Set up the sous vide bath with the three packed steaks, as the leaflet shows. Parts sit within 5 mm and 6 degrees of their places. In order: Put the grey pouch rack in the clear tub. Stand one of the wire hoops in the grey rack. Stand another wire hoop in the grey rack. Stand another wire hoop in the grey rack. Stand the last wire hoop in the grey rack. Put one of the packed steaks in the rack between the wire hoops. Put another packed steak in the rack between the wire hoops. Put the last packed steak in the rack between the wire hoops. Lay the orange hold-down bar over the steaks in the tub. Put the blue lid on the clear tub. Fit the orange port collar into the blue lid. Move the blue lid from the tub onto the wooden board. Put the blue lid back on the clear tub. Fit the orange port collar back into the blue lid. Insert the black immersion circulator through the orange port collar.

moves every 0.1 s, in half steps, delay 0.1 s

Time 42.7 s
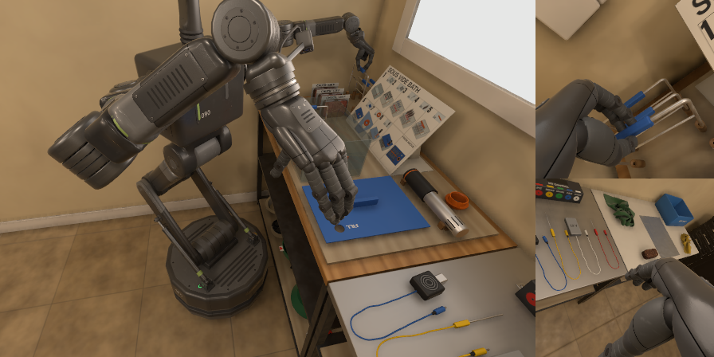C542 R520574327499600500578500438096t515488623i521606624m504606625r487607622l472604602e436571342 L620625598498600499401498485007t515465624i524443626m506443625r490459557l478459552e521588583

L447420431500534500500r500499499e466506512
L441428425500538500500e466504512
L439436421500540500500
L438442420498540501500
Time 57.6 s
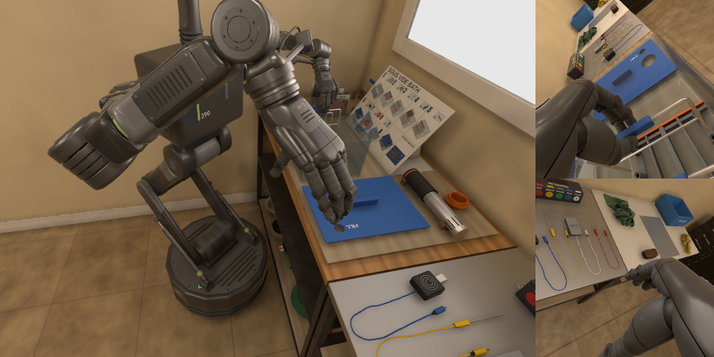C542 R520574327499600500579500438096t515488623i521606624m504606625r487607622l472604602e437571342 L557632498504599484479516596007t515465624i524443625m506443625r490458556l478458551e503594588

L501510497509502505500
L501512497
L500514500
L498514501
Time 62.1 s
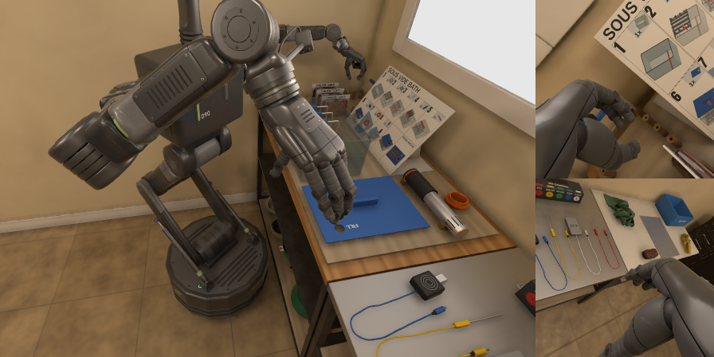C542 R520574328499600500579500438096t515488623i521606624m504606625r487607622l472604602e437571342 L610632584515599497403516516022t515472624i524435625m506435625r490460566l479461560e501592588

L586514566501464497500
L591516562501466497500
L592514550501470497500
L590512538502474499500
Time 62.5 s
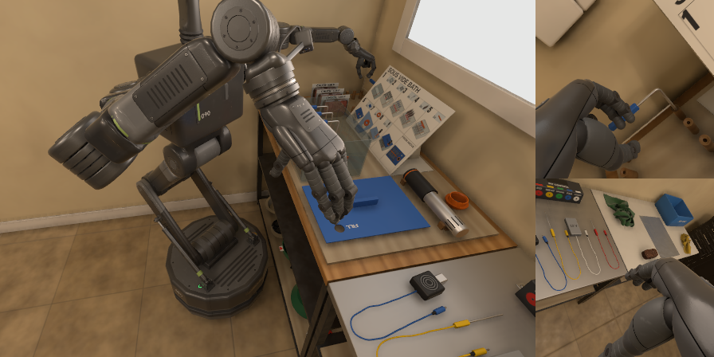C542 R520574327500600500579500438096t515488623i521606624m504606625r487607622l472604602e437571342 L628635598516599501402516492022t515472624i524435625m506435625r490460566l479461560e517590584

L573508524502480499500
L550504512502486499500
L526500504
hold
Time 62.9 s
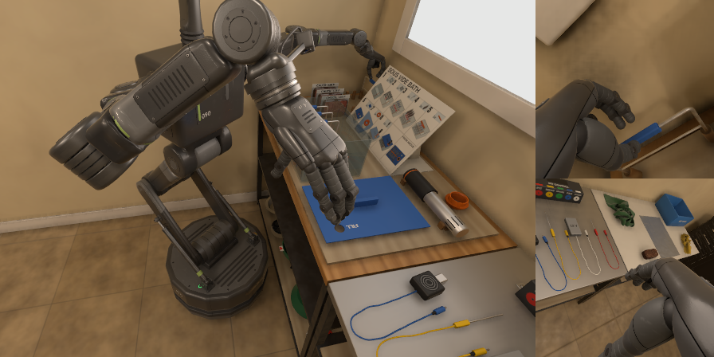C542 R520574327499600500579500438096t515488623i521606624m504606625r487607622l472604602e437571342 L641637603516599503403516480022t515472624i524435625m506435625r490460566l479461560e534591575

hold
hold
hold
hold
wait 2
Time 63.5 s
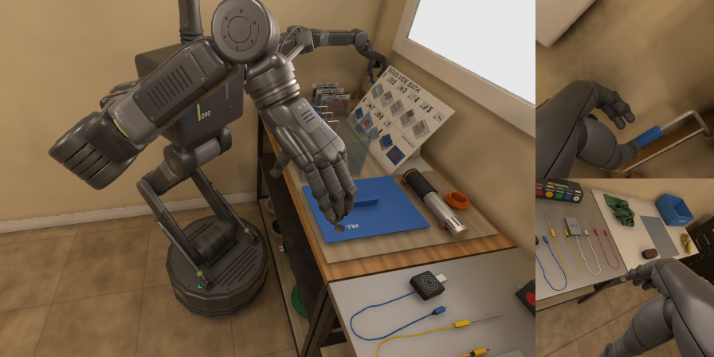C542 R520574327499600500578500438096t515488623i521606624m504606625r487607622l472604602e437571342 L642638603517599503404517480022t515472624i524435625m506435625r490460566l479461560e536591574

L497494499
hold
hold
hold
L497514499
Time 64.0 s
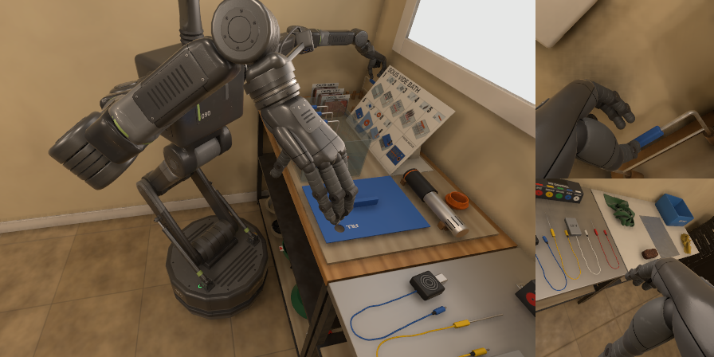C542 R520574327499600500579500438096t515488623i521606624m504606625r487607622l472604602e437571342 L642637604517599503404517480022t515472624i524435625m506435625r490460566l479461560e536591574

L496528500499498498500
L496536500
L496532500
L497518499
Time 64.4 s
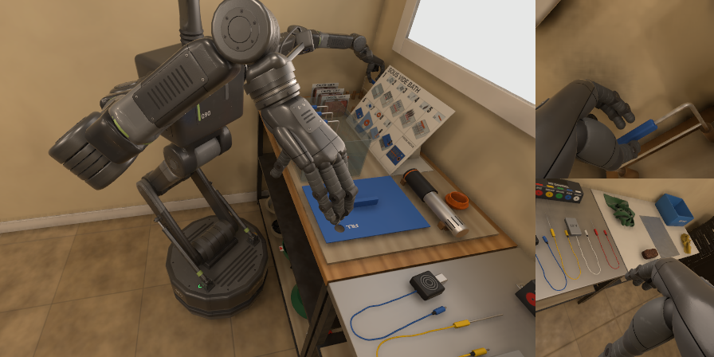C542 R520574327499600500579500438096t515488623i521606624m504606625r487607622l472604602e437571342 L641643604517598503404518479022t515472624i524435625m506435625r490460566l479461560e536591574

hold
L499498498
hold
hold
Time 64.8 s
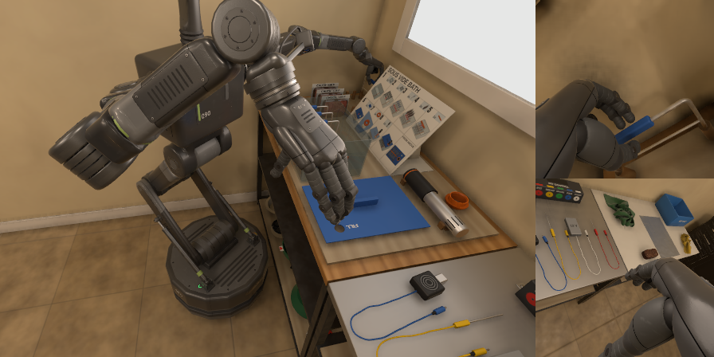C542 R520574327499600500579500438096t515488623i521606624m504606625r487607622l472604602e437571342 L641645604517598503404518479022t515472624i524435625m506435625r490460566l479461560e536592574

Lt500495500i500505500m500505500
hold
Lt500495500i500505500m500505500
Lt500495500i500505500m500505500
Lt500496500i500505500m500505500
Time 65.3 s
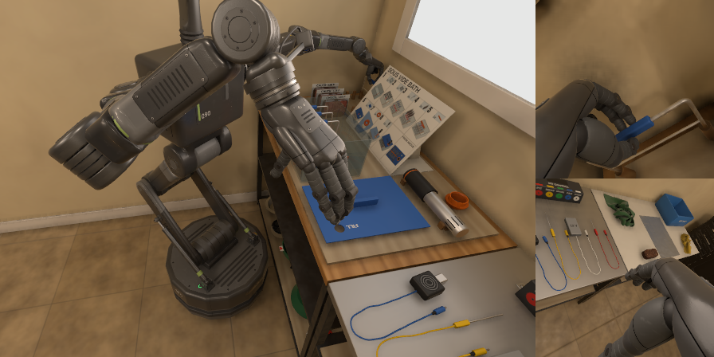C542 R520574327499600500579500438096t515488623i521606624m504606625r487607622l472604602e437571342 L641645604517598503404518479013t515467624i524439625m506440625r490460566l479461560e536592574

Lt499500500i500506500m500505500
Lt500496499i499502499m500501499
Lt501490497i499503499m499503498r500500498l500500498
Lt501483495i498504498m499504497r500500497
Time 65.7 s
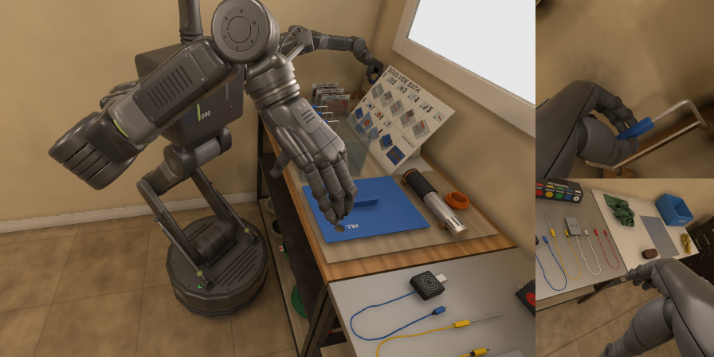C542 R520574327499600500578500438096t515488623i521606624m504606625r487607622l472604602e437571342 L641645604517598503404518479009t515468625i524443626m507443626r490460566l479461560e536592574

Lt501484495i499506498m499506497l501500497
Li498508497m500508497r500500497
Lr500500497l501499497
L497486497r500500497
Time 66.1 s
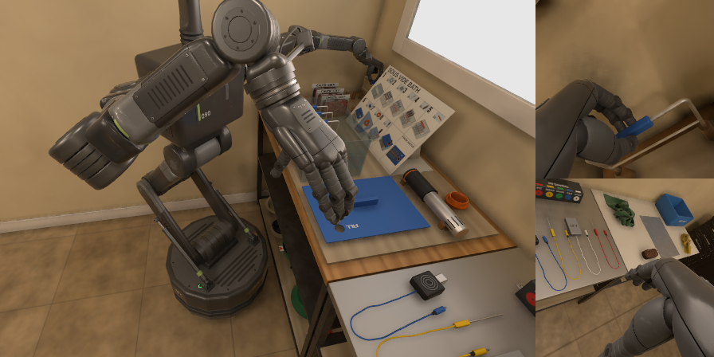C542 R520574327499600500579500438096t515488623i521606624m504606625r487607622l472604602e437571342 L641645604517598503404517479007t515465624i524442626m506442625r490460562l479461556e536592574

L497466497r500500497l500500498
L497446499r500500497l500500498
L497432499
L487430495500504500500
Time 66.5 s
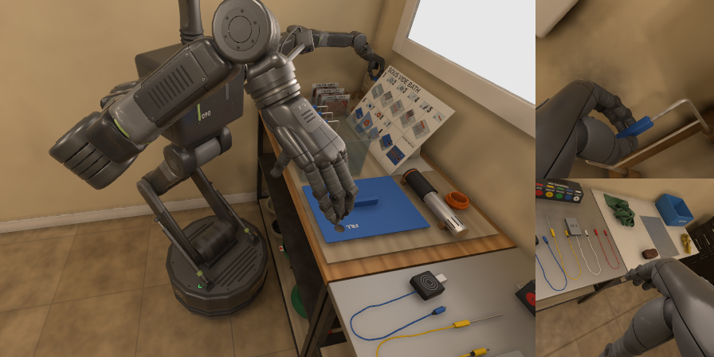C542 R520574327499600500579500438096t515488623i521606624m504606625r487607622l472604602e437571342 L641638604517598503404517479007t515465625i523443626m507442626r491460559l479460553e535591575

L469430487500508500500t502485495r499499498l500499498
L446428479502516499500
L426426468500522500500e426504540
L416426455500526500500r500498499l500499499
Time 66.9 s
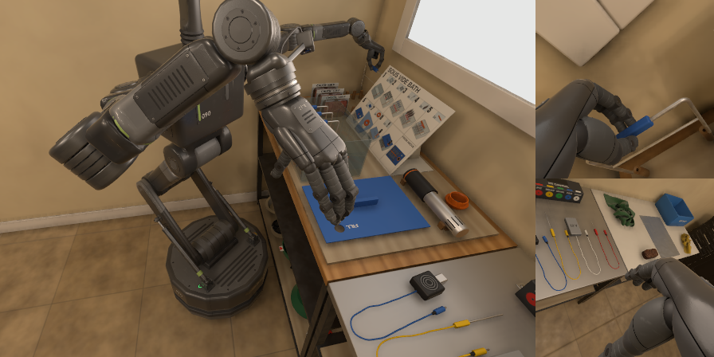C542 R520574327499600500579500438096t515488623i521606624m504606625r487607622l472604602e437571342 L634625601517598503403518486007t515465625i523443626m507443626r490459557l479459551e529590579

L416428444500528500500
L420432434500530500500
L424438426498532501500
L426442420498534501500
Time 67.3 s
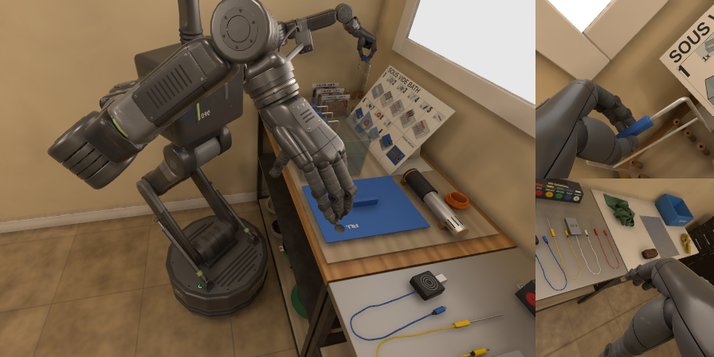C542 R520574327499600500578500438096t515488623i521606624m504606625r487607622l472604602e437571342 L618611590518598500402518505007t515465625i523443626m507443626r490458556l478458551e513590586

L429446417498536501500
L431448412499536503500e476510506
L436454408499536503500
L436456403498538501500
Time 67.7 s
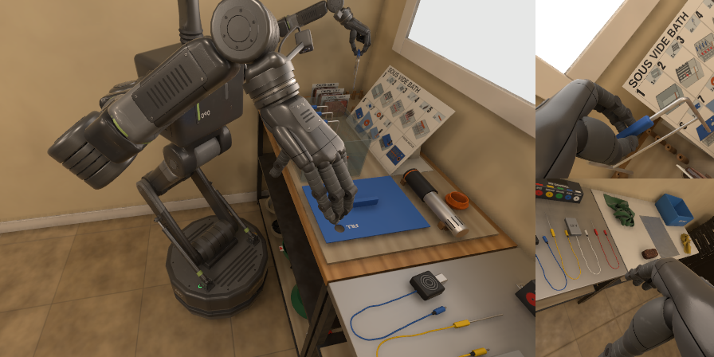C542 R520574328499600500579500438096t515488623i521606624m504606625r487607622l472604602e437571342 L604600574517598496406518528007t515465625i523443626m507443626r490458556l478458551e505591588

L439460400498538501500
L440464397498538501500
L442468396499538503500
L443470394499538503500
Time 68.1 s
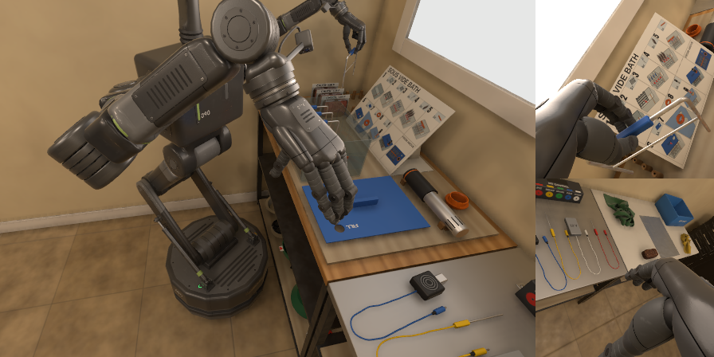C542 R520574327499600500578500438096t515488623i521606624m504606625r487607622l472604602e437571342 L591593554516598492416518551007t515465625i523443626m507443626r490458556l478458551e502592588

L446474392499538503500
L448478390496538502500e532508493
L447482388496538502500
L449488387498536501500
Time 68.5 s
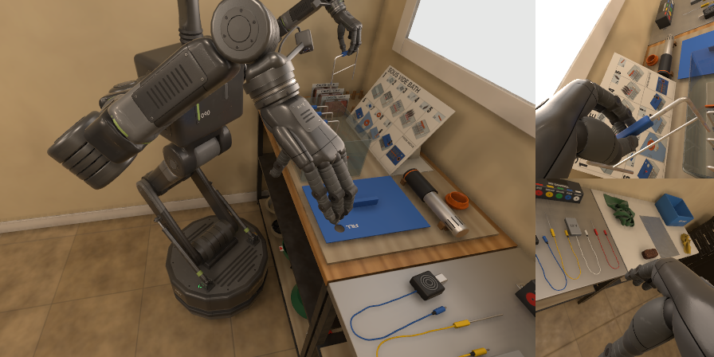C542 R520574327499600500578500438096t515488623i521606624m504606625r487607622l472604602e437571342 L580589533513598488431518570007t515465625i523443626m507443626r490458556l478458551e506593587

L450494386500536500500
L451500388498534501500t500485495i500507498r500499500
L454508389499534503500
L456520390499532503500
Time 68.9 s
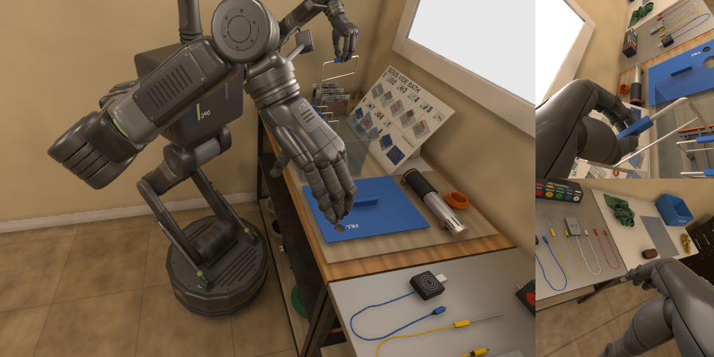C542 R520574327499600500579500438096t515488623i521606624m504606625r487607622l472604602e437571342 L570588511509598485450518585007t515465625i524443626m507443626r490457556l478458551e514592585

L458534394500530500500
L462552403500528500500
L468572418498528501500
L478592442498524501500e504504498
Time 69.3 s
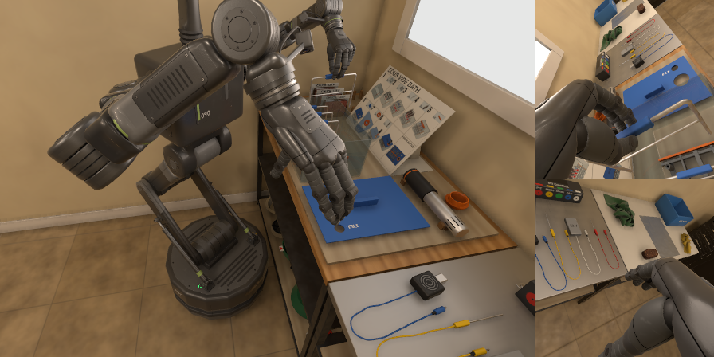C542 R520574327499600500579500438096t515488623i521606624m504606625r487607622l472604602e437571342 L562597491505599484469517594007t515465625i525443626m507443626r490457556l478458551e522590582

L489608468498516501500
L495612489497508499500
L498612501
L499594503
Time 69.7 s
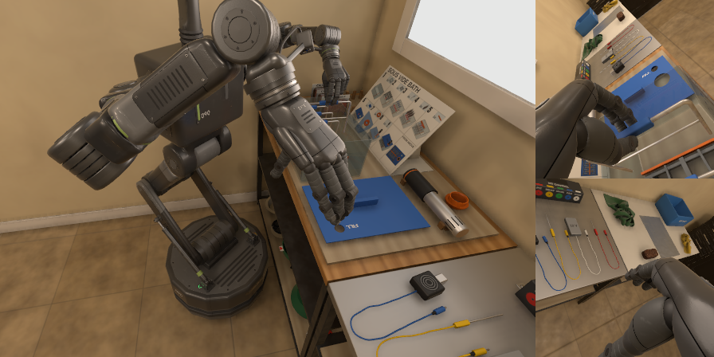C542 R520574327499600500579500438096t515488623i521606624m504606625r487607622l472604602e437571342 L560618484503598483479518596007t515465625i525443626m507443626r490457556l478458551e521590583

L500568500
L500538500
L500516500502500499500
hold
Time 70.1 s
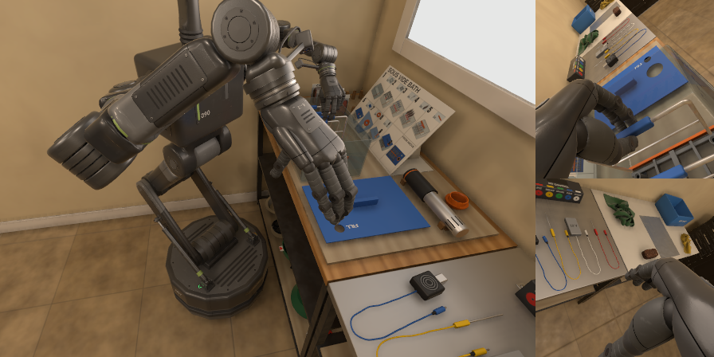C542 R520574327499600500579500438096t515488623i521606624m504606625r487607622l472604602e437571342 L560631485503598482478518596007t515465625i525443626m507443626r490457556l478458551e518589584

hold
L499502498503498501500
L498508496504498500500t502485495
L498512496506498500500
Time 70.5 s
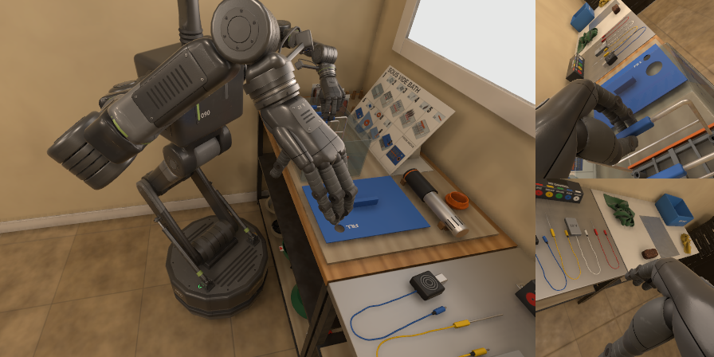C542 R520574327499600500579500438096t515488623i521606624m504606625r487607622l472604602e437571342 L560632485503599484478516596007t515465625i525443626m507443626r490457556l478458551e518589584

L498514496506498500500
L499516498504498500500
L500516500
L500512500
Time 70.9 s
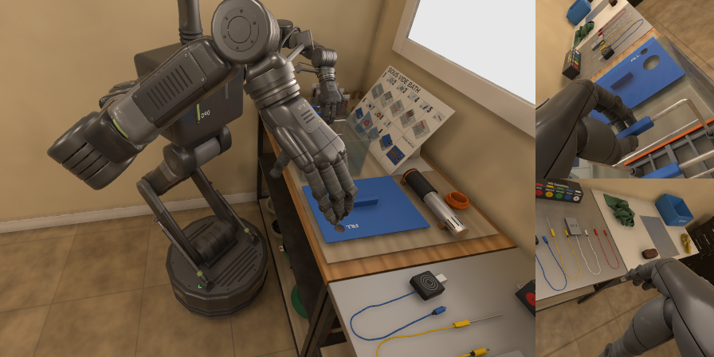C542 R520574327499600500578500438096t515488623i521606624m504606625r487607622l472604602e437571342 L560635484503599487477513596007t515465625i525443626m507443626r490457556l478458551e520588583

L500510500
L497510499
L497514499
L497518499
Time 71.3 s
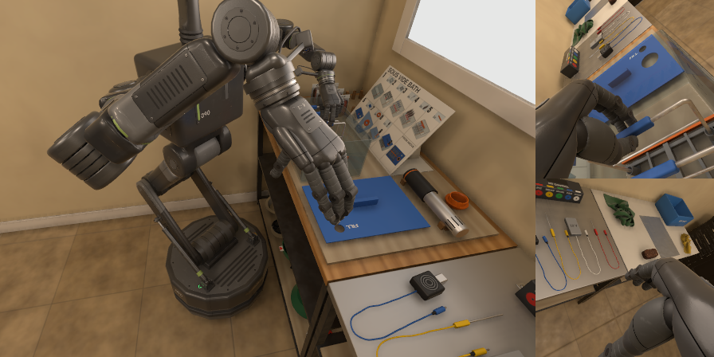C542 R520574327499600500579500438096t515488623i521606624m504606625r487607622l472604602e437571342 L560638484503599487477513596007t515465625i525443626m507443626r490457556l478458551e520588583

L500520500
L500518500e502506499
L500516500
L499510498
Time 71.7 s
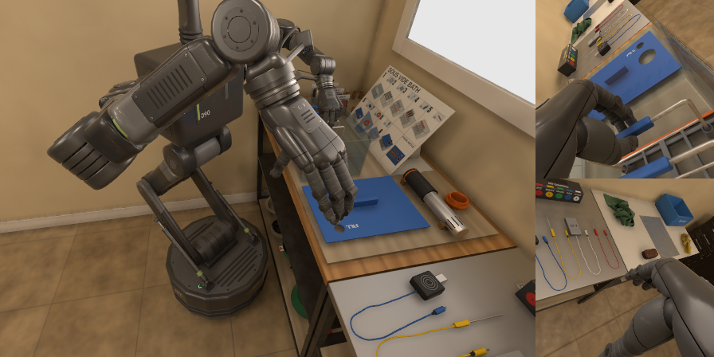C542 R520574327499600500579500438096t515488623i521606624m504606625r487607622l472604602e437571342 L560642485503599487477513596007t515465625i525443626m507443626r490457556l478458551e520588583

hold
hold
hold
L498500501t501489496i498505498m499506497
L498496501t500496499i499502499m500502499
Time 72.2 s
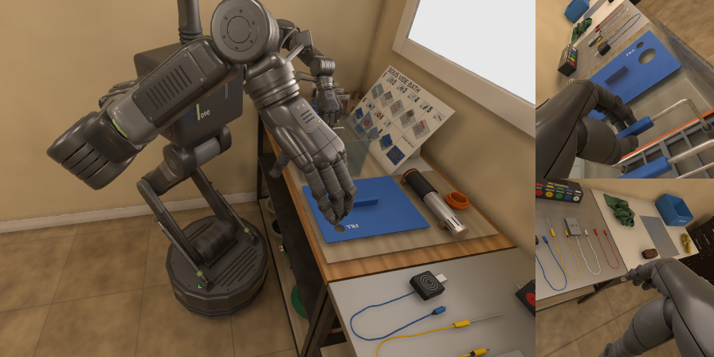C542 R520574327500600500579500438096t515488623i521606624m504606625r487607622l472604602e437571342 L560643484504599487477513596007t515465625i525443626m507443626r490457556l478458551e521588583

L498488501t500501500i500499500m500499500
L499476498t500501500i501498500m500498500
L499458498t500501500i501498500m500498500
L500440500503500501500t500502500i500497500m500498500
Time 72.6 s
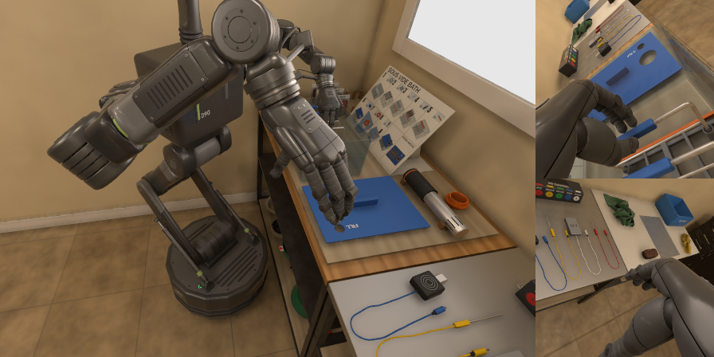C542 R520574327499600500578500438096t515488623i521606624m504606625r487607622l472604602e437571342 L560640484503599487477513596011t515467625i525442626m507441626r490457556l478458551e520588583

L502422506508502503500t500505500i500493500m500494500r500501502l500501501
L506410510512504504500i499494500m500494500r500500504l500502505
L507412512514504503500r500501504l500501504
L507426512512504504500r500502506l501502504
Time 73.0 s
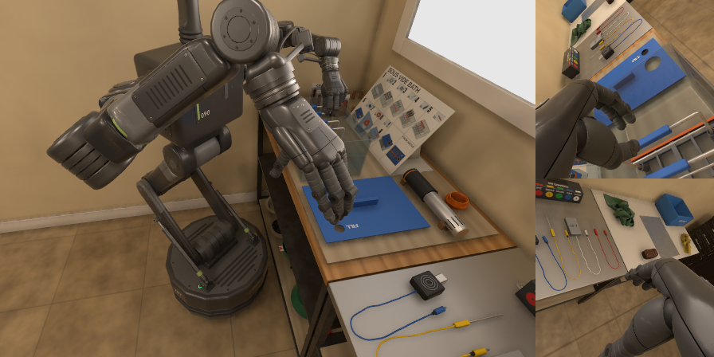C542 R520574327500600500578500438096t515488623i521606624m504606625r487607622l472604602e437571342 L561624486502600493478507597021t515471625i524435626m507435626r490457559l478460553e522588582

L505450513510502502500r500502505l501501504
L505474511r500501504l501501504
L502500506504500500500l500499503
L501516502r500500502l500500501
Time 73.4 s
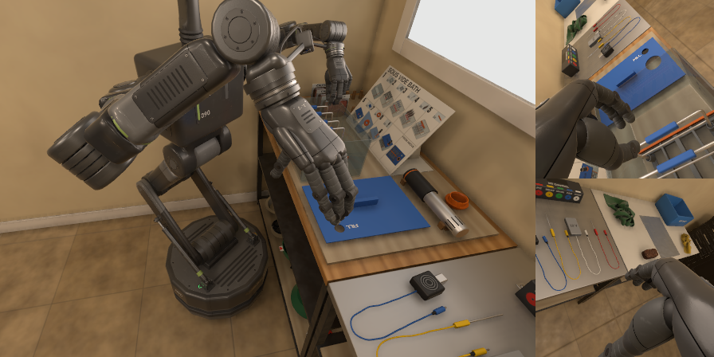C542 R520574327499600500579500438096t515488623i521606624m504606625r487607622l472604602e437571342 L562616489500600499479502598022t515472625i524435626m507434626r490459565l479461558e526589580

L500516500503502501500l500500501e502504499
Le502506499
hold
hold
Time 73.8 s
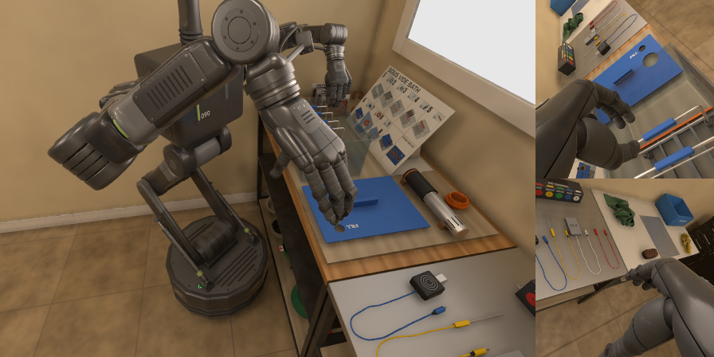C542 R520574327499600500579500438096t515488623i521606624m504606625r487607622l472604602e437571342 L563619489500600500480500598022t515472625i524435626m507434626r490460566l479461560e526589580

hold
L502500499499498498500
L513500501500496494500
L530498505497494488500
L549496508497490482500
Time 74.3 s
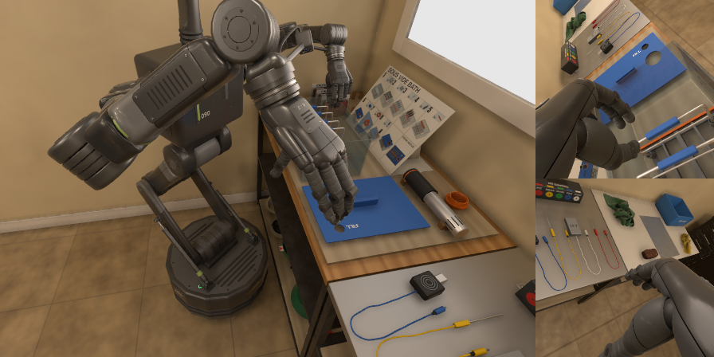C542 R520574327499600500579500438096t515488623i521606624m504606625r487607622l472604602e437571342 L565619489503600500478501598022t515472625i524435626m507434626r490460566l479461560e526589580

L566494514496486476500e491490504
L583490522497484467500e485482506
L597486531498482460500e483482507
L608480542502482452500e482480508
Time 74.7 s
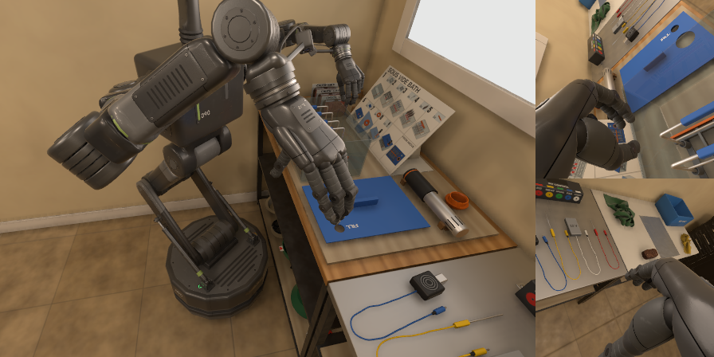C542 R520574327500600500579500438096t515488623i521606624m504606625r487607622l472604602e437571342 L580618493521598498470508595022t515472625i524434626m507434626r490460566l479461560e524587581

L616470554506484446500e480478508
L621456567511486437500e479472507
L618444574517490432500e477470507
L611432579524494427500e476464506
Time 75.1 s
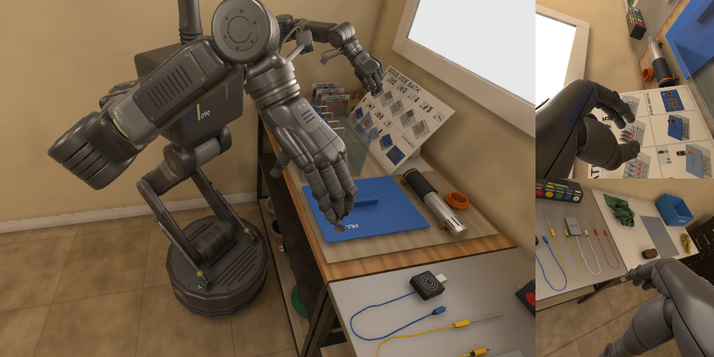C542 R520574327499600500579500438096t515488623i521606624m504606625r487607622l472604602e437571342 L605611505556583507464516592022t515472625i524434626m507434626r490460566l479461560e521583582

L602420579531500424500e479458502
L588410572541508422500e480454500
L570406558551516425500e485452495
L553406543561524427500e487446490
